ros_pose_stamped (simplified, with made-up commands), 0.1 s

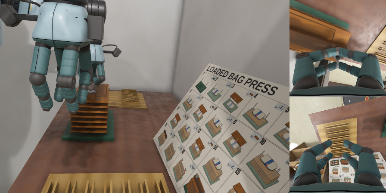R 429 -317 230, 0 0 -100, 9 100 0, 25, tips 19 -21 130, 19 21 131, -19 21 131, -19 -21 131. L 414 7 163, 0 -2 -100, 41 -91 1, 0, tips 19 7 107, 19 -7 107, -19 -7 107, -19 7 107. Base. Camera 517 -639 333, 10 96 -27, 99 -7 10
right_pose: {position: {x: 0.4292, y: -0.3175, z: 0.2296}, orientation: {x: 0.044, y: 0.999, z: -0.001, w: 0.000}}
right_gripper: {position: 0.0254}
right_thumb: {thumb_x: 0.0187, thumb_y: -0.0209, thumb_z: 0.1305}
right_index: {index_x: 0.0186, index_y: 0.0207, index_z: 0.1310}
right_middle: {middle_x: -0.0186, middle_y: 0.0209, middle_z: 0.1307}
right_ring: {ring_x: -0.0186, ring_y: -0.0208, ring_z: 0.1307}
left_pose: {position: {x: 0.4141, y: 0.0072, z: 0.1633}, orientation: {x: 0.978, y: 0.208, z: -0.003, w: 0.007}}
left_gripper: {position: 0.0000}
left_thumb: {thumb_x: 0.0186, thumb_y: 0.0066, thumb_z: 0.1070}
left_index: {index_x: 0.0186, index_y: -0.0073, index_z: 0.1073}
left_middle: {middle_x: -0.0186, middle_y: -0.0070, middle_z: 0.1070}
left_ring: {ring_x: -0.0186, ring_y: 0.0070, ring_z: 0.1070}
base: {forward: 0.0000, left: 0.0000, turn_left: 0.000}

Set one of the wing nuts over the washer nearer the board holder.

right_pose: {position: {x: 0.4292, y: -0.3173, z: 0.2296}, orientation: {x: 0.044, y: 0.999, z: -0.002, w: 0.000}}
right_gripper: {position: 0.0257}
right_index: {index_x: 0.0186, index_y: 0.0204, index_z: 0.1309}
right_middle: {middle_x: -0.0186, middle_y: 0.0212, middle_z: 0.1309}
left_pose: {position: {x: 0.4138, y: 0.0078, z: 0.1577}, orientation: {x: 0.978, y: 0.209, z: -0.002, w: 0.008}}
left_thumb: {thumb_x: 0.0186, thumb_y: -0.0044, thumb_z: 0.0980}
left_index: {index_x: 0.0186, index_y: 0.0101, index_z: 0.0898}
left_middle: {middle_x: -0.0186, middle_y: 0.0103, middle_z: 0.0908}
left_ring: {ring_x: -0.0186, ring_y: -0.0097, ring_z: 0.0903}
